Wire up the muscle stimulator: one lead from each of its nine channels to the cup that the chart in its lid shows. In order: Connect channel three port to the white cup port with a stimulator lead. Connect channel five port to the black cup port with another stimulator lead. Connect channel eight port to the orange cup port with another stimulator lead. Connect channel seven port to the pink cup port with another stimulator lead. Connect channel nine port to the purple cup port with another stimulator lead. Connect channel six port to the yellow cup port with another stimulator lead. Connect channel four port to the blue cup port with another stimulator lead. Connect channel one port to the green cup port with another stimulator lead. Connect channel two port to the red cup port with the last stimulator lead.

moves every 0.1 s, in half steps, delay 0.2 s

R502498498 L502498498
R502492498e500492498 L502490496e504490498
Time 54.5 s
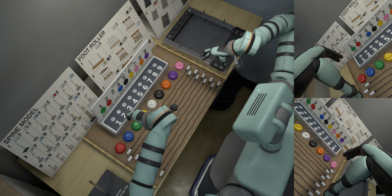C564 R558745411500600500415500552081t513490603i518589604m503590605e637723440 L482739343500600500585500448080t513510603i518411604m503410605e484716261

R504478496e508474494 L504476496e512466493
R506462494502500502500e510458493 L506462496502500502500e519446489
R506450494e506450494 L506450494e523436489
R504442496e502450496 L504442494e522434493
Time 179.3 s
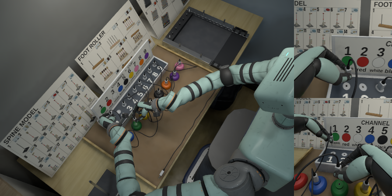C564 R471793370450571451429499571002t514529604i513549606m506538553e576768408 L443787372513571569598499481001t512471604i513451605m506463553e481733270

R504512500 L504512500
hold
hold
hold
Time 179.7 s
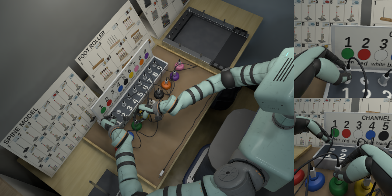C564 R471798370447570453430494571002t514529604i513549606m506538553e578770406 L443792372514570570598499481001t512471604i513451605m506463553e482737271

hold
hold
L500494500
Rt499506498i501492497
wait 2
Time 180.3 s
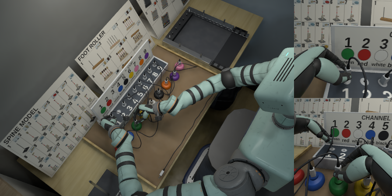C564 R471798370447570453430494571002t514529604i513549606m506538553e578770406 L443792372514570570598500481001t512471604i513451605m506463553e482737271

hold
hold
R500498500498500500500 L504500498502500502500
R500502500496500498500 L504504498504500504500
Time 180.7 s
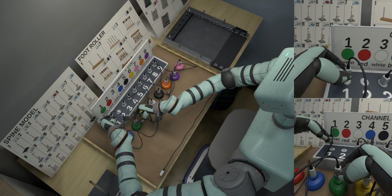C564 R471798370447570453430494571002t513528604i513548605m506538553e578770406 L443792372514570570598500481001t512471604i513451605m506463553e482737271

R502506500 L504508500
R502510500 L504512500
R502510502 L504508500
R504506502 L504506500
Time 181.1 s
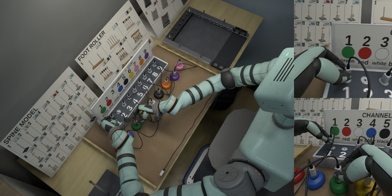C564 R471800369447570452430496571002t512528604i513548605m506538553e578770406 L443794372512569571598501481001t512471604i513451605m506463553e483740270

R504502500
Rt501509498 Lt500492498i501508497
Rt501511497i501492497 L502500500t501490497i502510496
Rt501512496i502490496 Lt501489496i502511496
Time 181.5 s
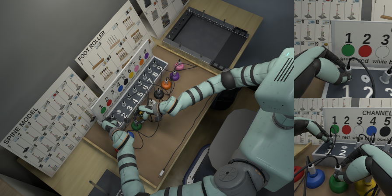C564 R471801369447570452430496571002t513528604i513548605m506538553e578771406 L443795372512569571598502481001t512471604i513451605m506463553e484741270

Rt501513496i502488496m500500499 Lt501487496i502512496
Rt501514495i502486495 Lt501485495i502513495
R502500502t502520492i504481492 L502500502498500498500t502480492i503519492
R502504500t503525489i505476488 L500504502494500494500t503475489i504524488
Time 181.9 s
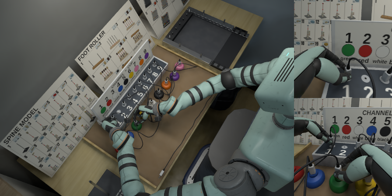C564 R471801369447570452430496571001t513529604i513548605m506538553e578771406 L443795372512569571598502481001t512471604i514451605m506463553e484741270

R502508500500500502500t503525488i505476487 L498506502492500494500
R502510502i505475487e500500500 L500508502496498496500t504475488i504524487
R502512500e498500500 L502512502t504474488
R502514500e498502498 L502514500
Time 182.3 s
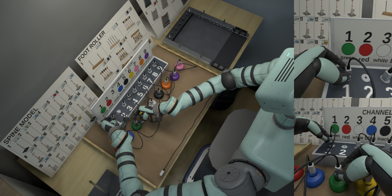C564 R471802369447570452430495571000t514530604i513548605m506538552e578771405 L443796372515571569598498482000t511470604i515452605m506463553e483739272

R502516500e498502496 L502516500
R500518500e498502494 L502518500
R500518500e498502494 L502520500
R500516500e500502496 L502516502
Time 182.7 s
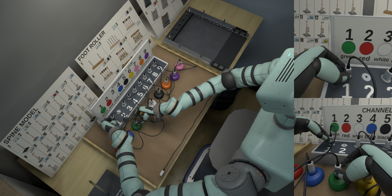C564 R471803370446569452430495571000t515530604i514548605m506538552e578771405 L443798372514570570598498482000t513470604i513452605m506463553e483740273

R502508500t500524489e500502498 L502510500
R502500500e500502500 L504500500
R500494500e500500502 L504494500
R502494498e500498500
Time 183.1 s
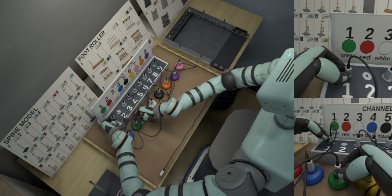C564 R471804370446569452430495571000t515530604i514548605m506538552e578771405 L443798372514570570598497482000t513470604i513452605m506463553e483741273

Re500498500 L504496500
Rt502523490i504476488
Rt502516494i503483493 Lt502477490i504522490
Rt502511497i502488496 Lt503474488i505524488
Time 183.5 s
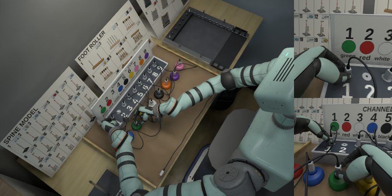C564 R471804369447570452430495571000t514530604i514548605m506538552e578771405 L443798372515571569598497482000t512470604i513452605m506463553e483740273

Lt503476489i505523489e510524499
Ri499487495 Lt502484494i503516493m500499499e524552495
Le532564496
Lt502481492i503519491e538568502
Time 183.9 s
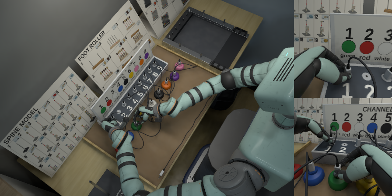C564 R471804369447570452430495571001t514530604i515549606m506538552e579771405 L443798372515571569598497482000t512470604i513451605m506463553e484742272

L502496502t502478491i501522490e544572508
Lt503476489i502524488e549572519
Lt504475489i502525487e555572527
Lt505477490i503524488e560568537
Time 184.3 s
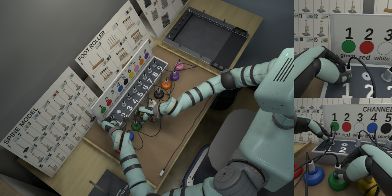C564 R471804369447570452430495571001t514530604i514549606m506538552e579771405 L443798372515571569598497482000t511469604i515451605m506462552e492756272

L504498500500500502500e564564547
Lt505475489i504525487e565556559
Le564546571
Rt502508497i501491497 L502498500t504482493i503518492e556532571
